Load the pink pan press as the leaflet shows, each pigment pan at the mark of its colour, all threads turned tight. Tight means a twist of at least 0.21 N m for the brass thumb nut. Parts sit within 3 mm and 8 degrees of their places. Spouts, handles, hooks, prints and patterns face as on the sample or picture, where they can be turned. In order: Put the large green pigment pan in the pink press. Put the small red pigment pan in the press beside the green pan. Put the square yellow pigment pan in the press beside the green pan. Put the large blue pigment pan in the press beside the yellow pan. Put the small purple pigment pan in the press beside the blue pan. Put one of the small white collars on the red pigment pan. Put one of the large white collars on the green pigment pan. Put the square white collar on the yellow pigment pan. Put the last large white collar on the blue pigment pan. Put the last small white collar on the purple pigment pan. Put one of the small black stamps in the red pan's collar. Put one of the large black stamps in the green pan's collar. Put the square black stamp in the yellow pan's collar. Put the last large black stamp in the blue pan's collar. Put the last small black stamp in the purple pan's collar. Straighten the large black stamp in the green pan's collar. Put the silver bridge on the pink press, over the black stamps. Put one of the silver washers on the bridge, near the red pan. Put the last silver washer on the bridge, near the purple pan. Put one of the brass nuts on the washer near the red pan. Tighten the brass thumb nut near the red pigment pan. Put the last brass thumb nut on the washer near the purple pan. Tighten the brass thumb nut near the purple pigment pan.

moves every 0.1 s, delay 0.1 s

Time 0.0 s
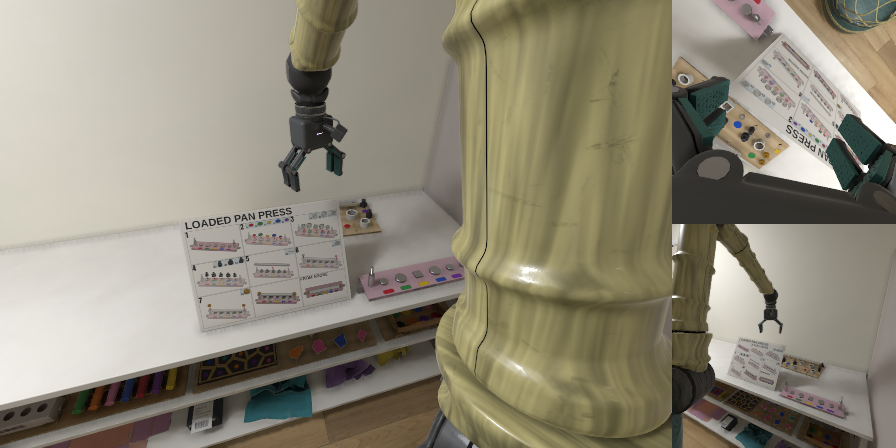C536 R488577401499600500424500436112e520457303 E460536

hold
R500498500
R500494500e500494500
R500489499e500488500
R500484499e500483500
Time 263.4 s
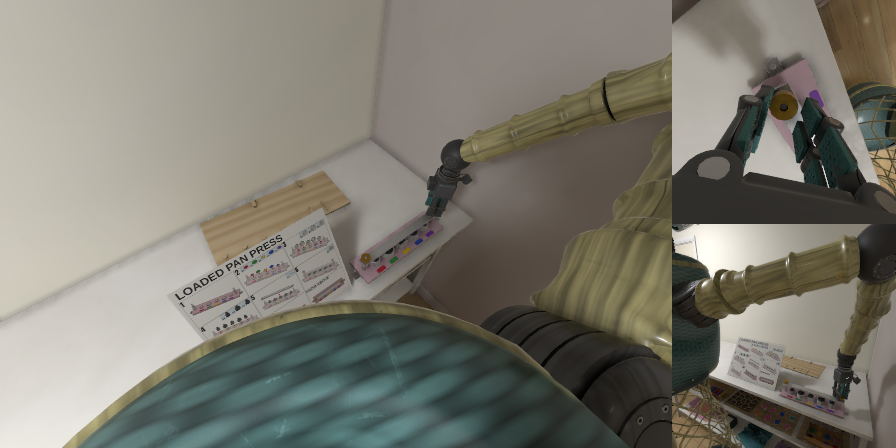C554 R585690404501600500485500401036e639541346 E480554

R522500493
R526500493
R519500499
R509500505
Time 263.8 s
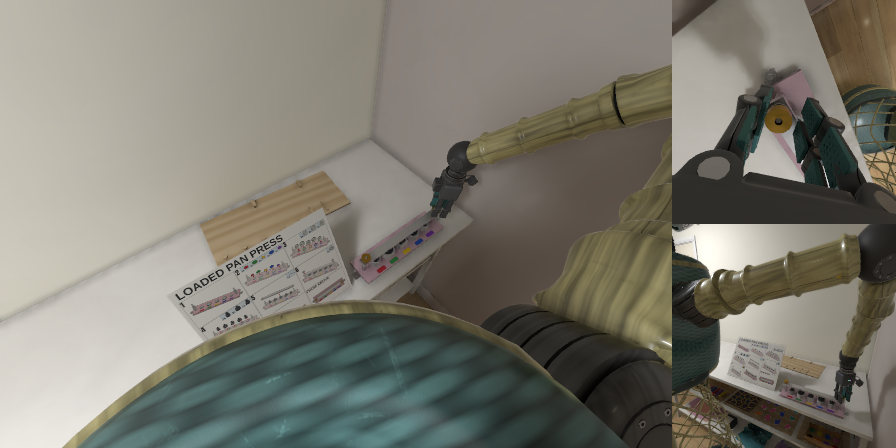C554 R593690403500600500485500401036e644543341 E480554

R494498508
R480498506
R473498505e484497515
R471498506e485499514
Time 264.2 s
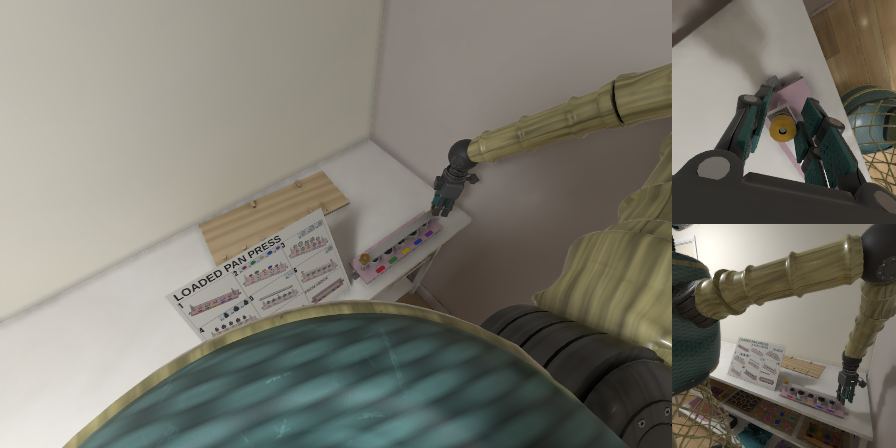C554 R588690405500600499485499401035e638541345 E480554

R479498500
R489498493
R505499490
R519501493
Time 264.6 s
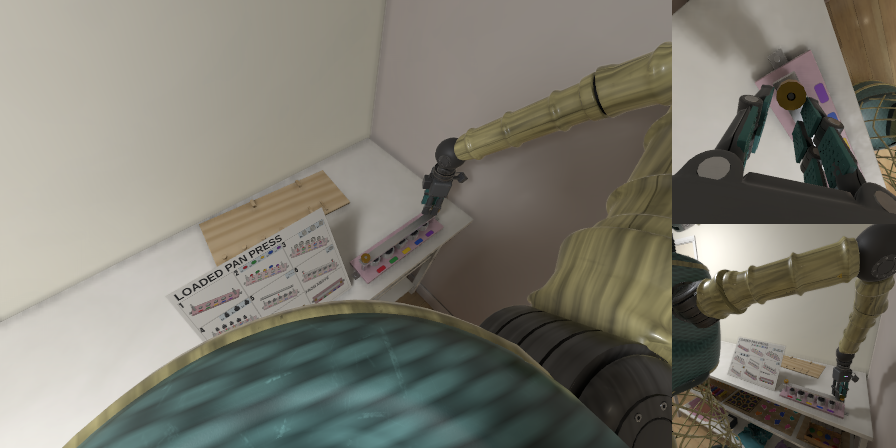C554 R584689404501600500486500401036e639540347 E480554

R526501493
R527501493e520507482
R518500499
R507500505
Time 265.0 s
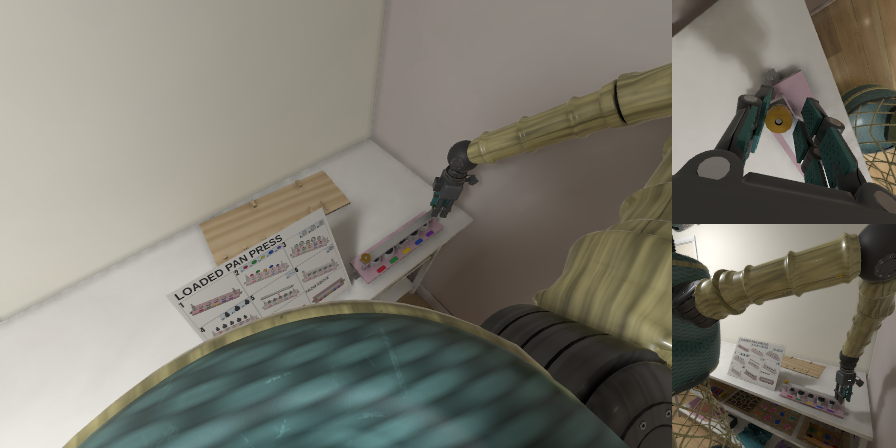C554 R593690402500600500485500401035e644543340 E480554

R494499508
R481499506
R473498506
R472498505e485498514
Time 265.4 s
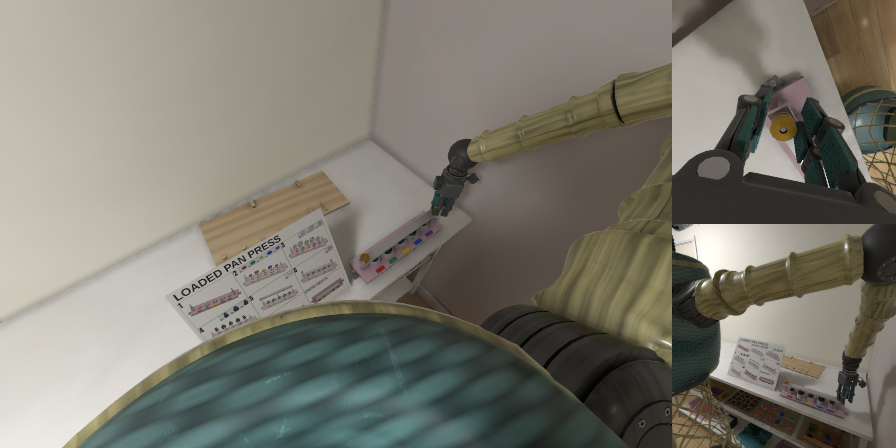C554 R589690404500600499485499401036e637541345 E480554

R479498500
R490499493
R505500490
R519501493
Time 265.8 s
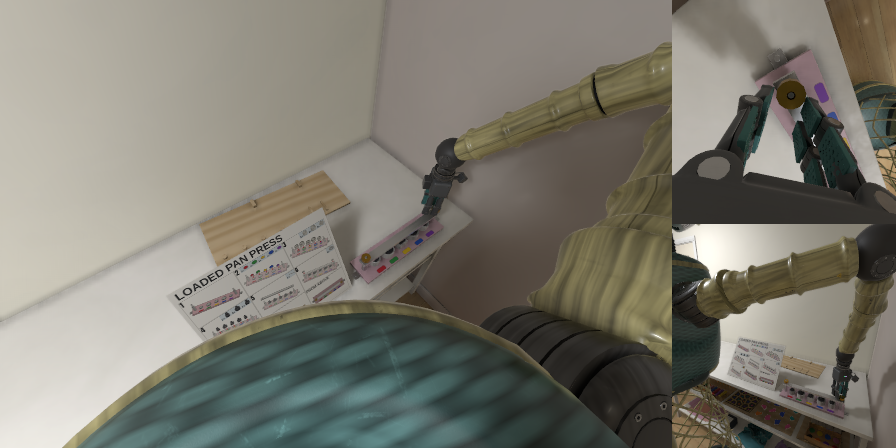C554 R584689404501600500485500401036e639540347 E480554

R527501493e520505482
R527501493e521507481
R518500499
R507499505
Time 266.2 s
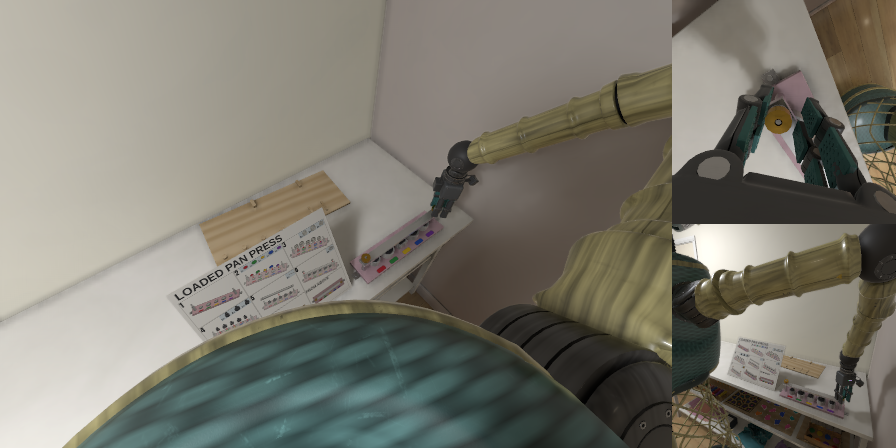C554 R593690402500600500485500401035e644543340 E480554

R493499508
R480499506
R474499506
R473498506e485498514
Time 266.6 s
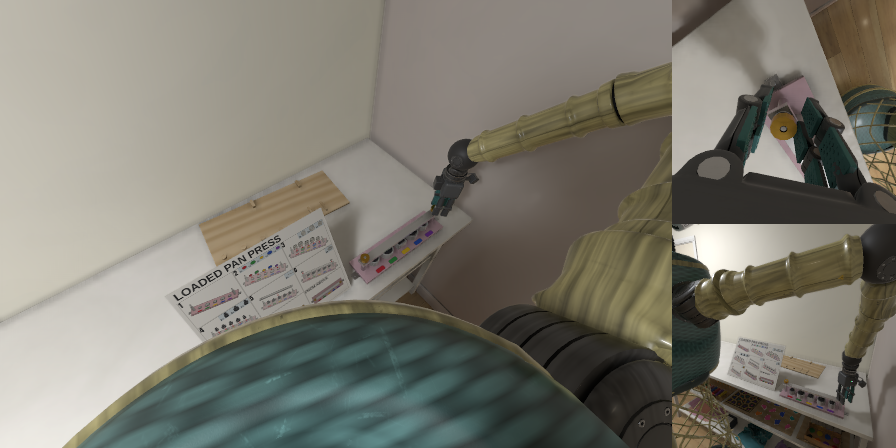C554 R589690404500600499485499401035e638541345 E480554

R479498500e493500507
R490499493
R505500490
R519501493
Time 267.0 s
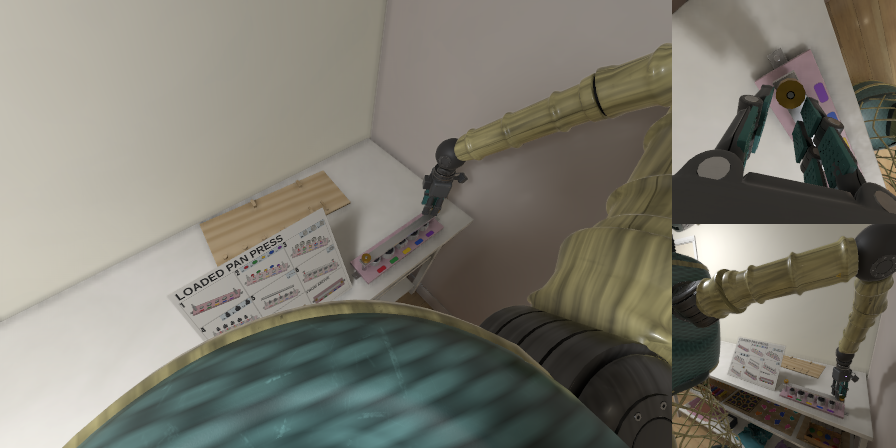C554 R584690404501600500486500401036e639541347 E480554

R526501492
R525500493e519505482
R517499499e513506488
R508499505
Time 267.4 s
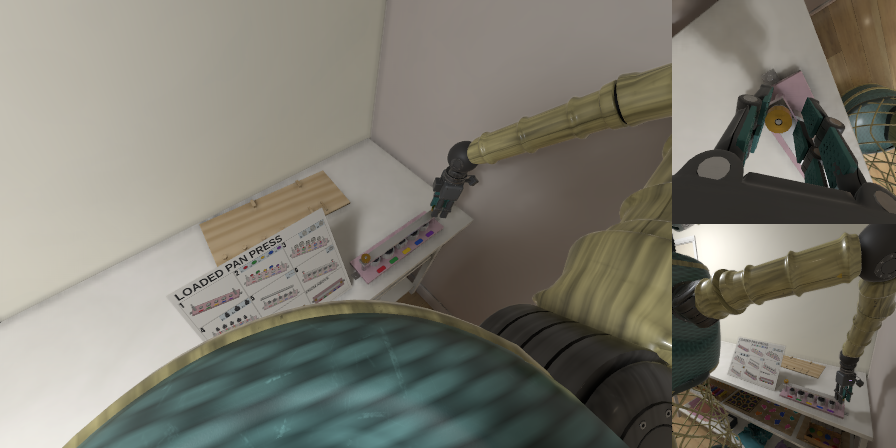C554 R593690402500600500485500401035e644542340 E480554

R494499508
R481499506
R474499505
R472499506
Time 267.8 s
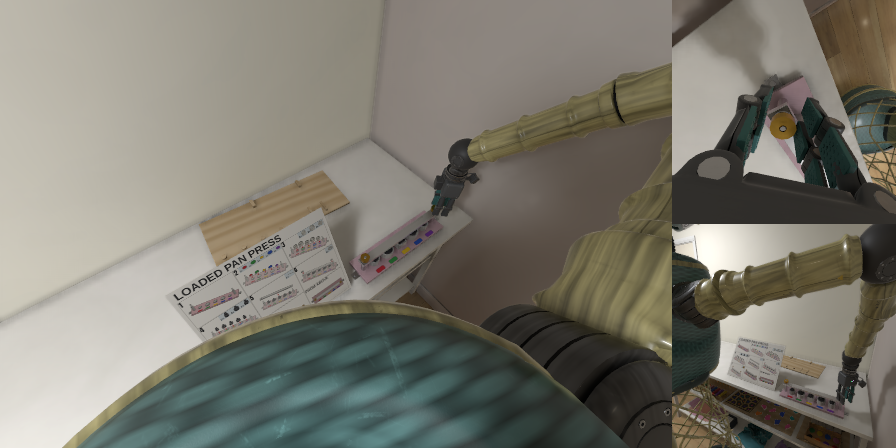C554 R589690405500600499485500401035e638541345 E480554

R480499500e492500508
R490499493
R505500490
R519501493
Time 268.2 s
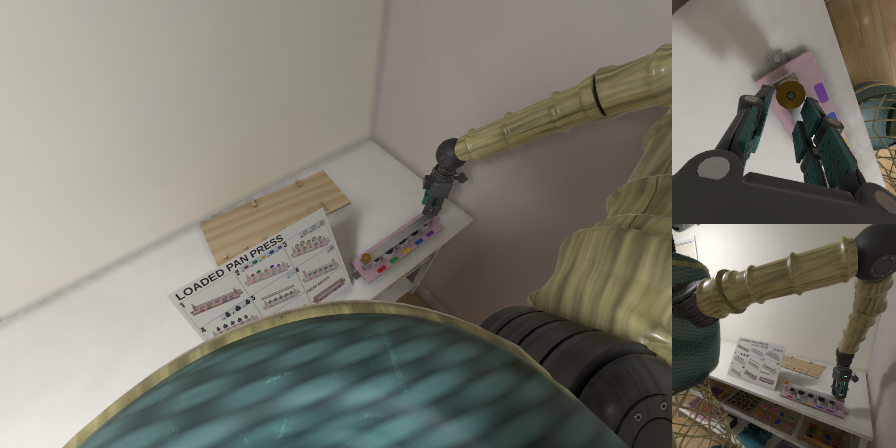C554 R584690404501600500486500401036e639540347 E480554

R525500493
R525500493e520507482
R518500498e513505488
R508499505e503503498
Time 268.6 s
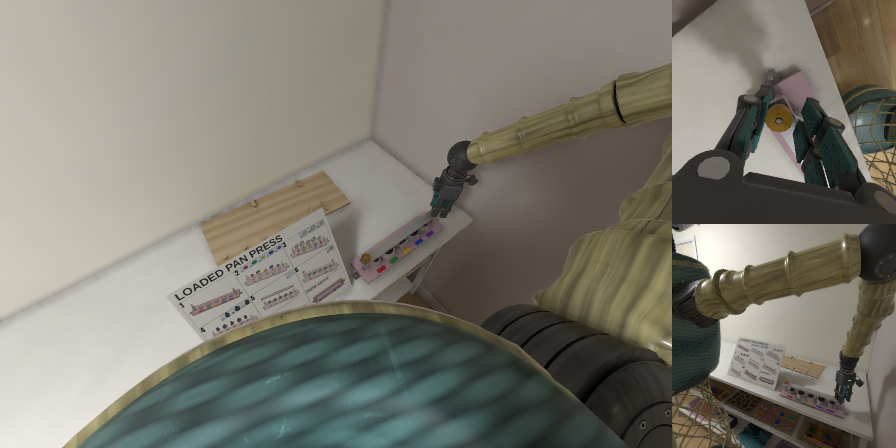C554 R593690402500600500485500401035e645543340 E480554

R495499508
R482500507
R475500506
R474499505
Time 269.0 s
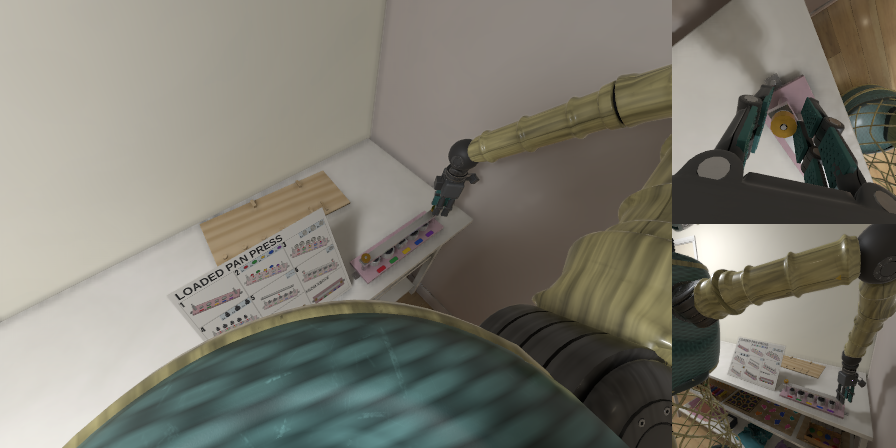C554 R590690405500600499485500401035e640542346 E480554

R481499503
R491499503
hold
hold
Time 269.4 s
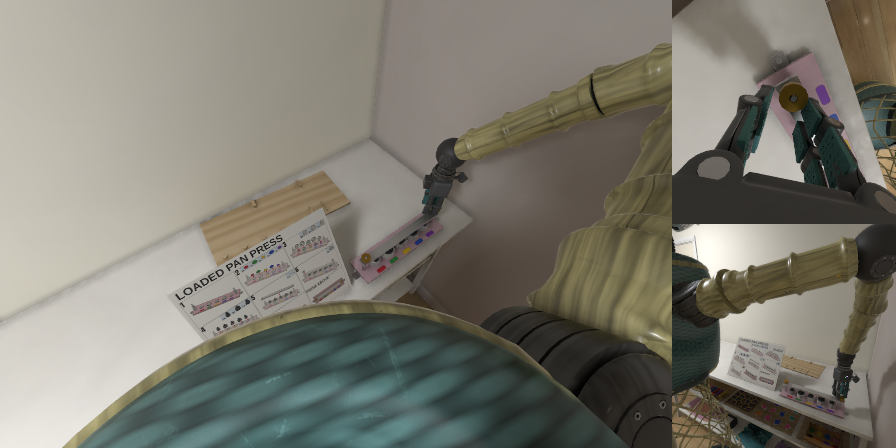C554 R584690406501600499485499401035e636541349 E480554

R499499495
R499499490e508501493
R508499490e514503488
R520499493e516503485
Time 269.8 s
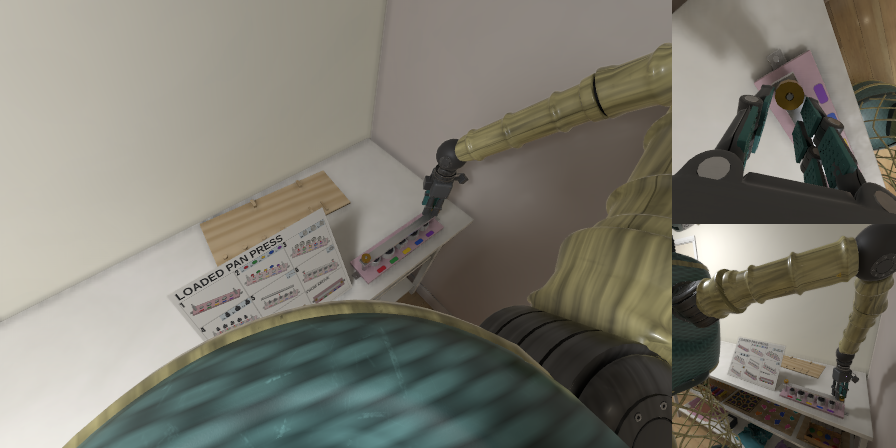C554 R584690404500600500485500401035e639541346 E480554

R526499493
R524500494
R515499501
R505499506
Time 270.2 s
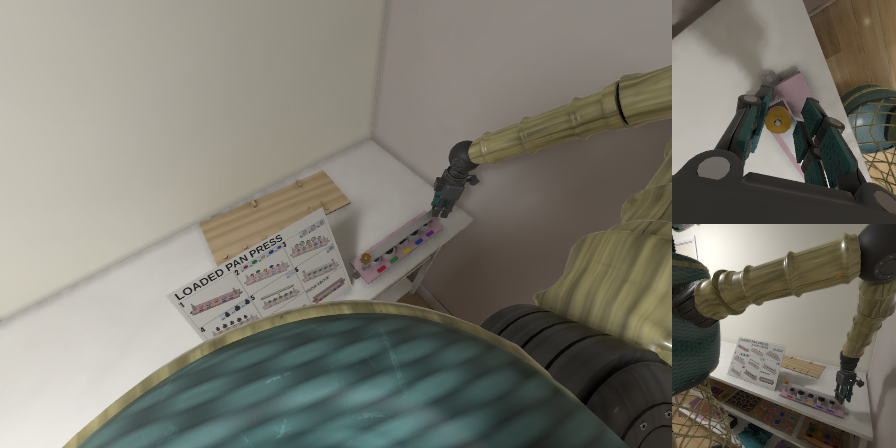C554 R593690403500600500485500401035e644542341 E480554

R491499508
R480500506e487500514
R474500505
R475499504
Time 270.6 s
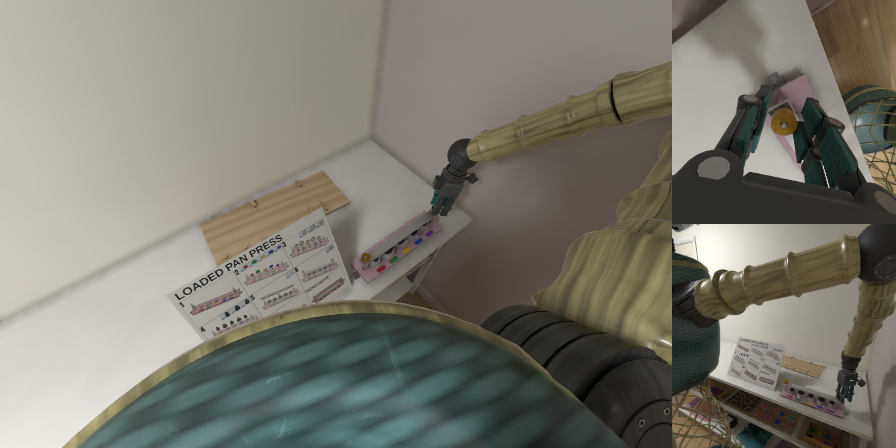C554 R589690405501600499485499401035e639542346 E480554

R483499498
R493499492
R508499491
R520499493
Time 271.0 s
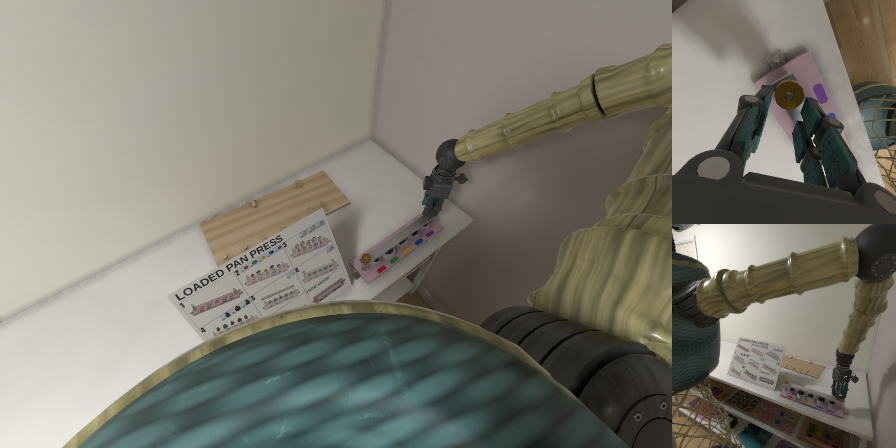C554 R584690404501600500486500401036e638540347 E480554

R526500493e521506481
R525500494
R519500500
R510499506
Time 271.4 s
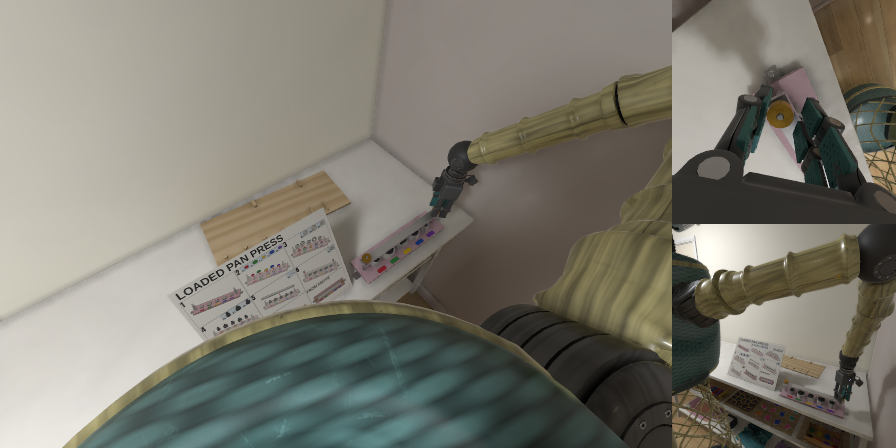C554 R593690402499600500486500401035e645542340 E480554

R493499508500501499500
R478500506
R471499506e482497517
R472498505e485499514
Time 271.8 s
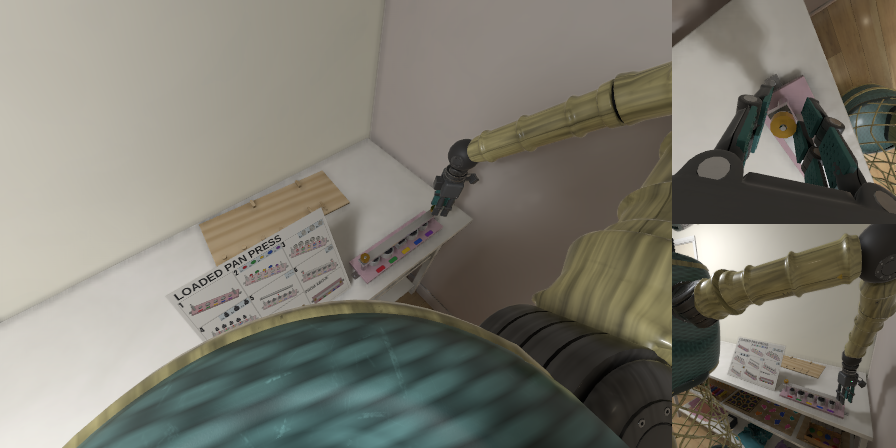C554 R588690405500600500485500401035e638541346 E480554

R479498498501500501500
R489498492
R506499491
R520500493
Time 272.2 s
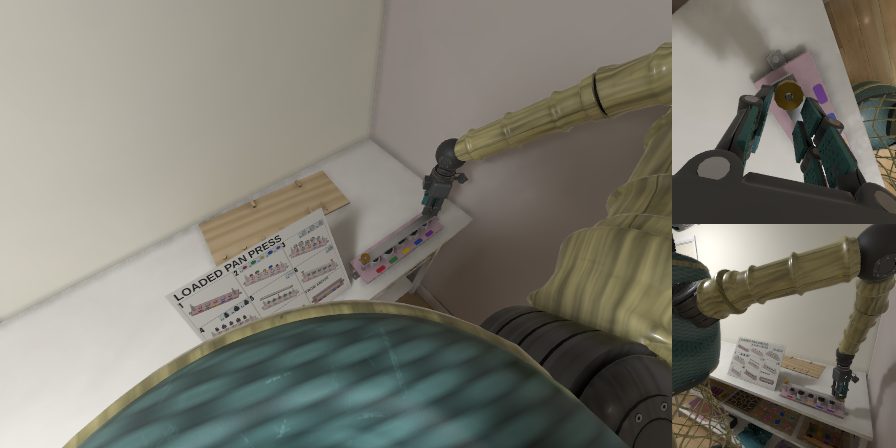C554 R583689404501600500485500401036e638540346 E480554

R528501492
R528502494e519506483
R520501501e512507490
R508499506
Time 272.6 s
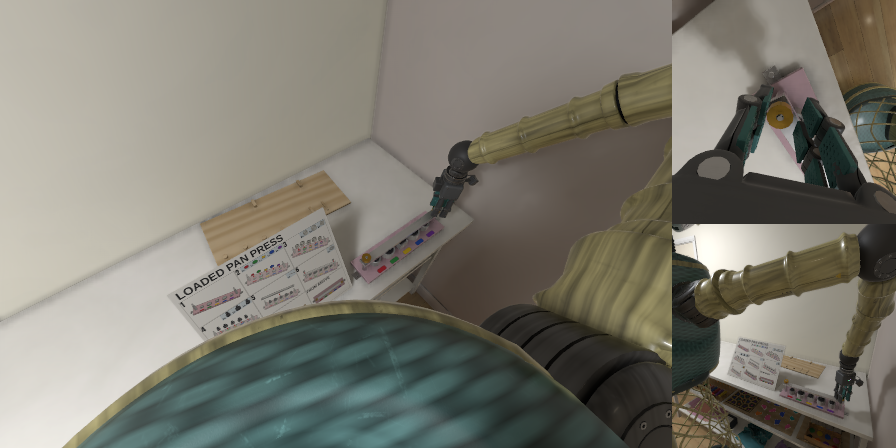C554 R593690402499600501486500401035e645543340 E480554

R491498507
R477499506
R471498506
R472498505e485499514
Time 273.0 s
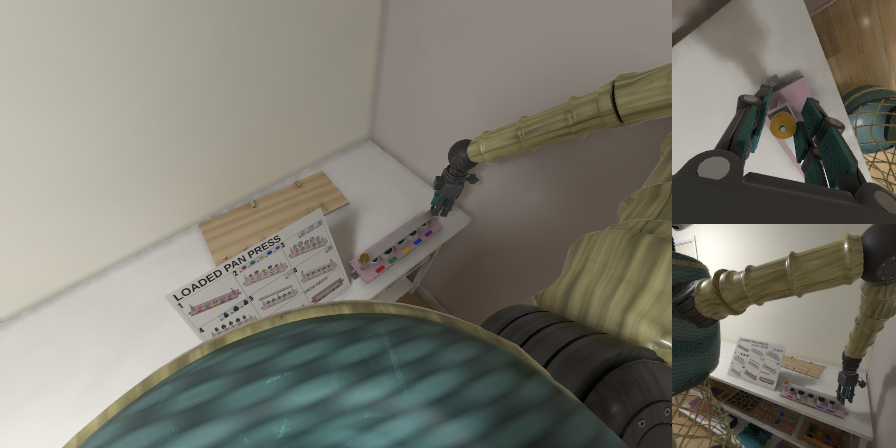C554 R588690405500600500485500401036e637541346 E480554

R489498499
R506499495
R510500494
R506500497
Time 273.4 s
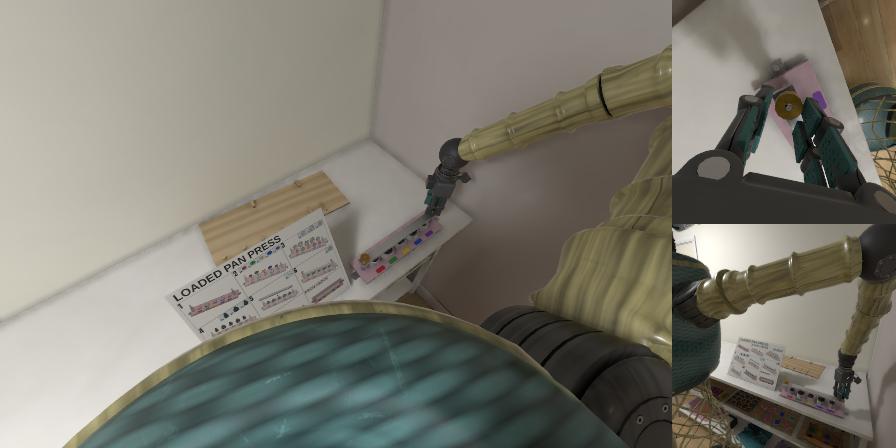C554 R587690404501600500485500401034e640541345 E480554

R504501500
hold
hold
hold
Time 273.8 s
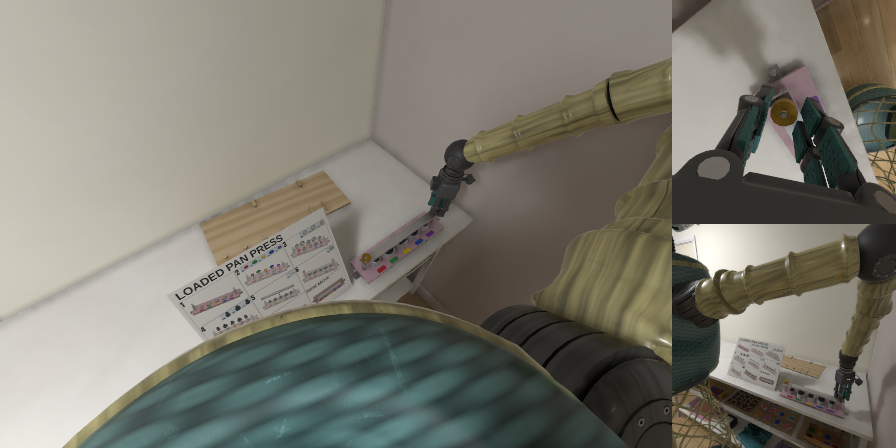C554 R589690404500600500485500401034e640541344 E480554

R497497498
hold
hold
hold
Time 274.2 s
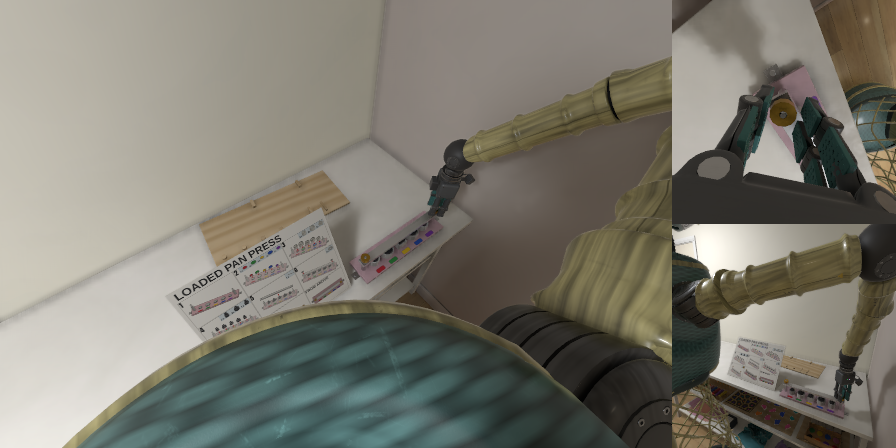C554 R588690403500600500485500401034e640541344 E480554

hold
R502500500
R501500500500500500466
hold
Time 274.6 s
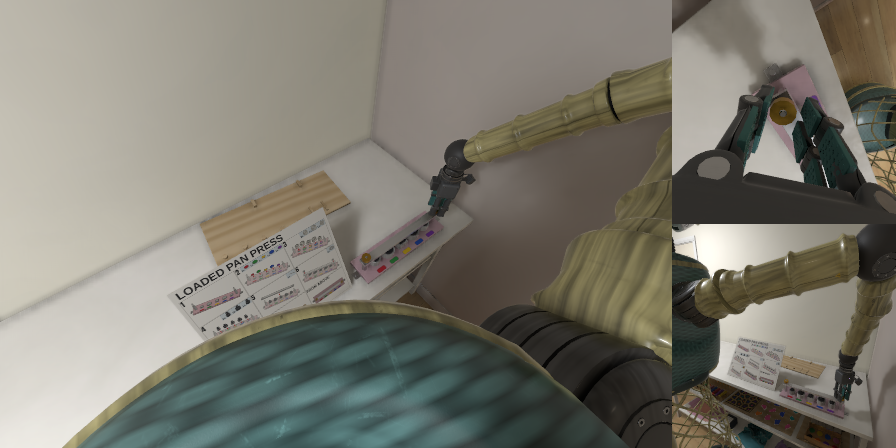C554 R589690404500600500485500401034e641541344 E480554

hold
R499499499
R499499499500509500500
R499499499500525500500e497497502
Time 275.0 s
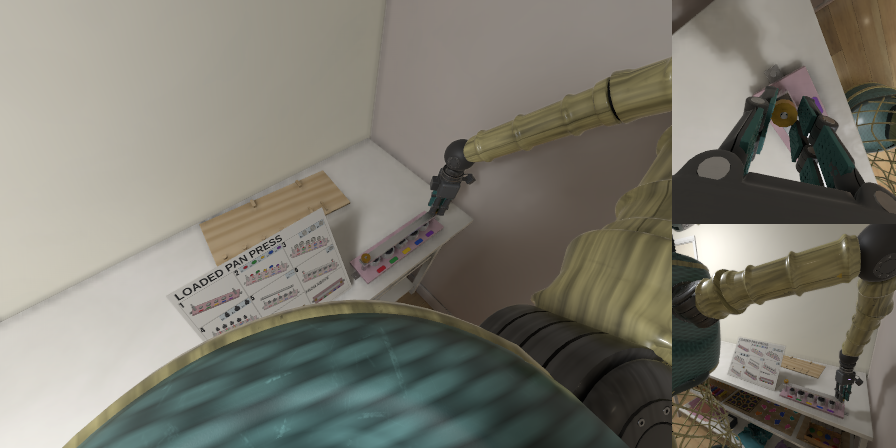C554 R589690404500600500484500401026e640541344 E480554

R499499499500537500500
R500499500500488500500e501501499
hold
hold
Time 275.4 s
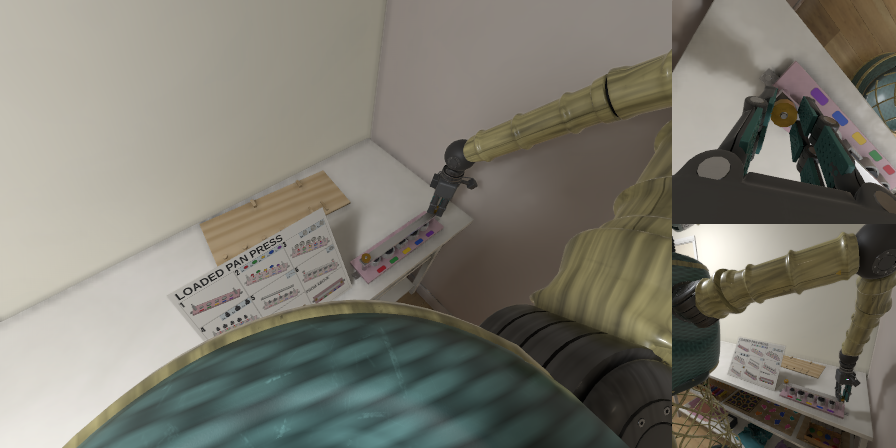C554 R589689404500600500474500404026e641540344 E480554

hold
hold
R499499500500500500511
hold
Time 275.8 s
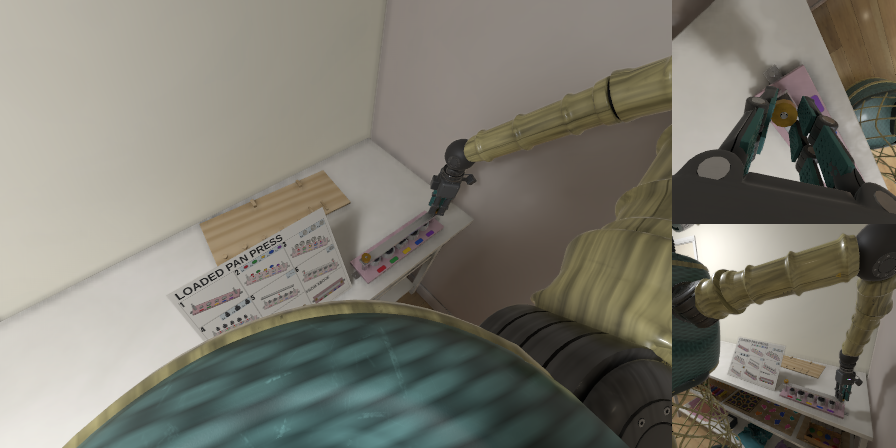C554 R589689404500600500480500402025e641541344 E480554

hold
R500500499
R499495499
R499487499
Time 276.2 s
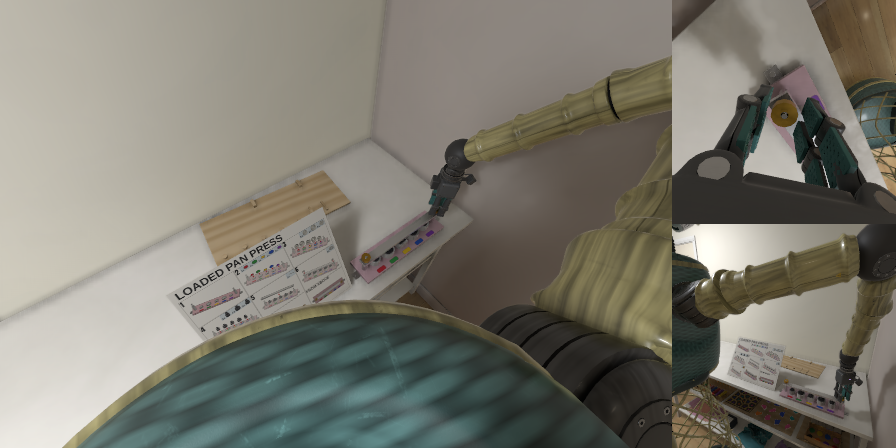C554 R589689404500600500480500402036e641540344 E480554

R499476498e508490488
R499468495e512486482
R498465488e512483479
R496466479e512481476
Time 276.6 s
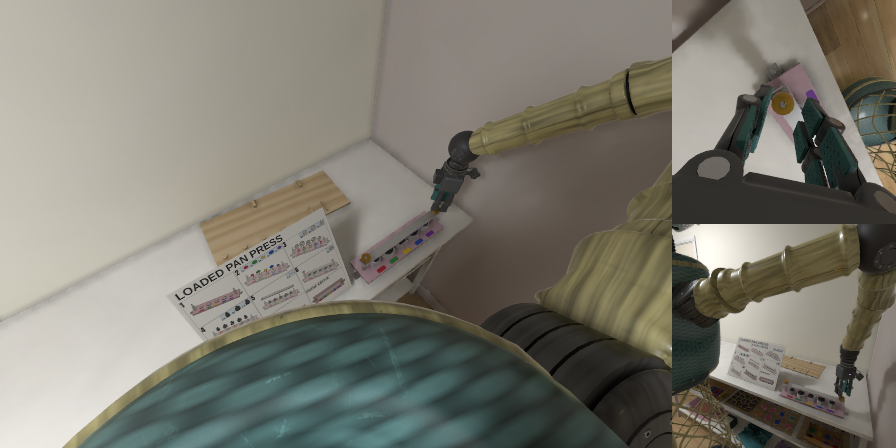C554 R589679402500600500480500402036e645534336 E480554

R496472477e510483478
R497479481e506485484
R498489488e503491492
R499496495e501497497
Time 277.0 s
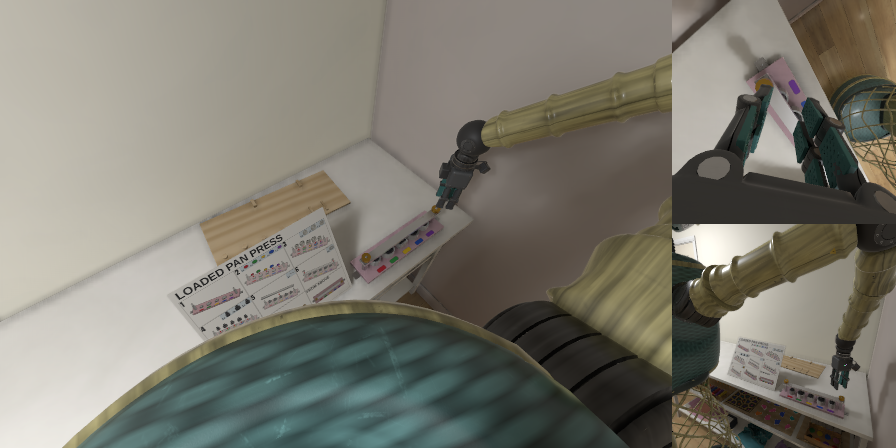C554 R588667394500600501480501402036e649528329 E480554

hold
hold
hold
hold
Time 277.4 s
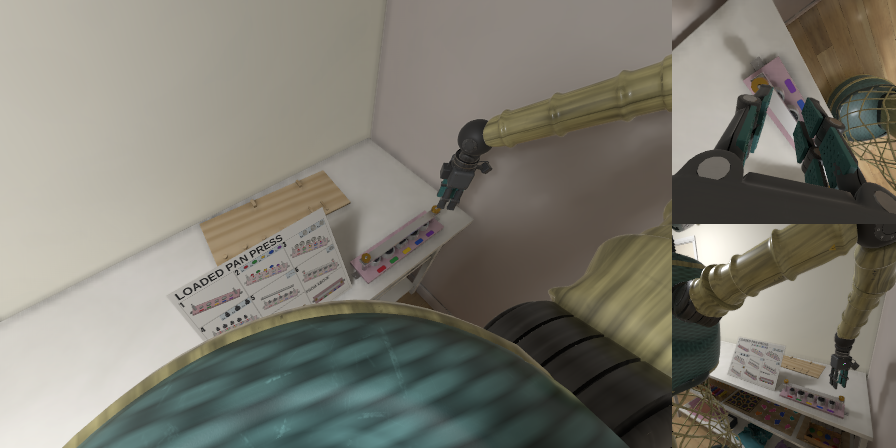C554 R588667393500600500480500402036e649528329 E480554

hold
R499500500
R499501500
R499500500
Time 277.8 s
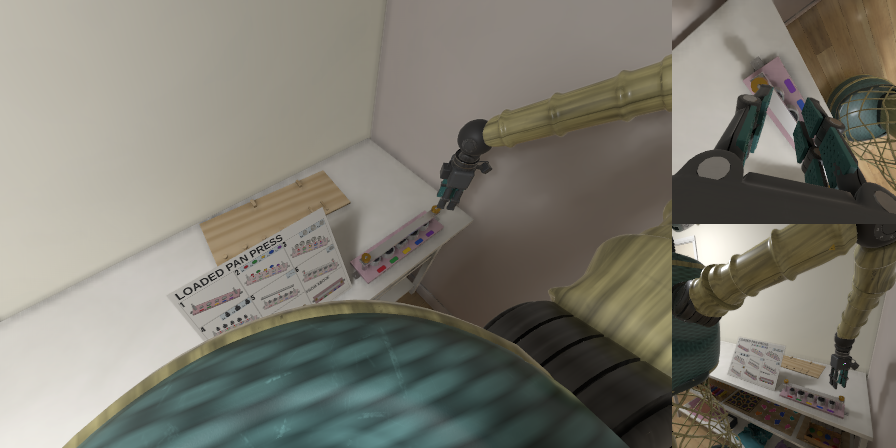C554 R588667394500600500480500402036e649528329 E480554

hold
hold
hold
hold
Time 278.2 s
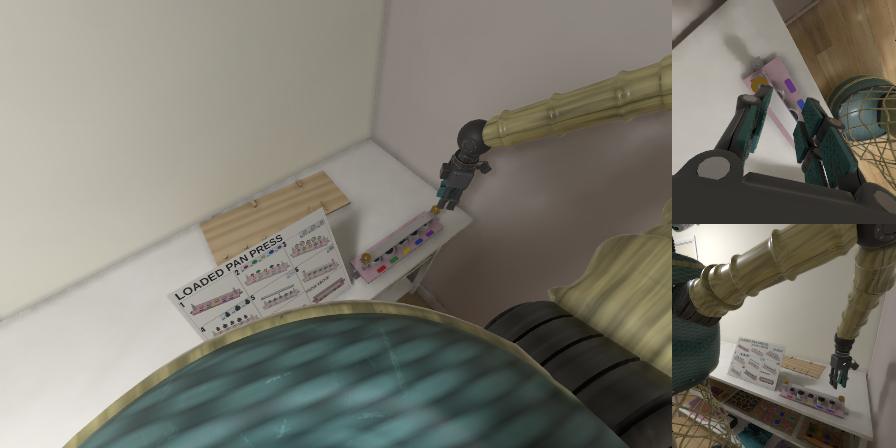C554 R588667394500600500480500402036e649528329 E480554

hold
hold
hold
hold
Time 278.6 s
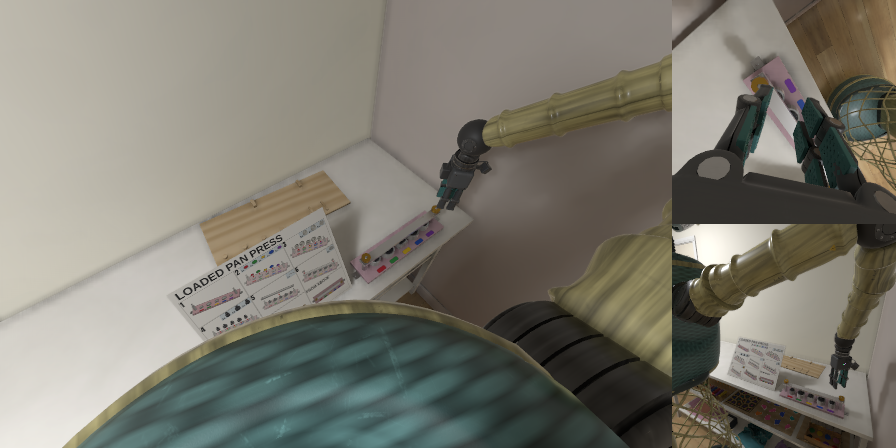C554 R588667394500600500480500402036e649528329 E480554

hold
hold
hold
hold
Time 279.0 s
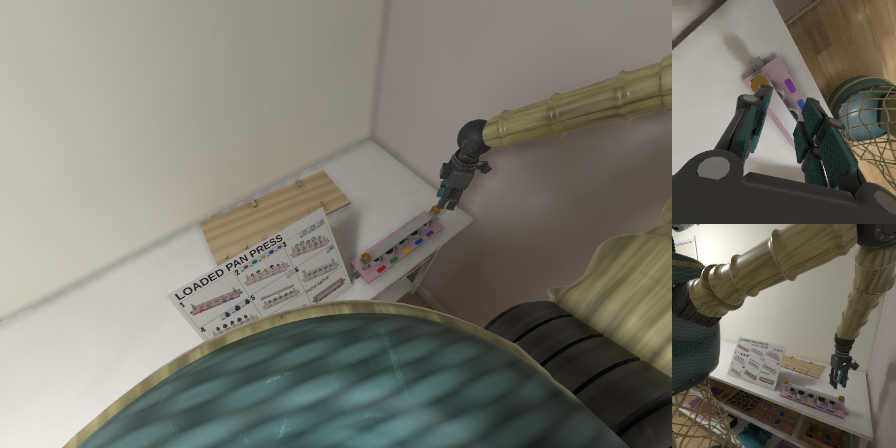C554 R588667394500600500480500402036e649528329 E480554

done
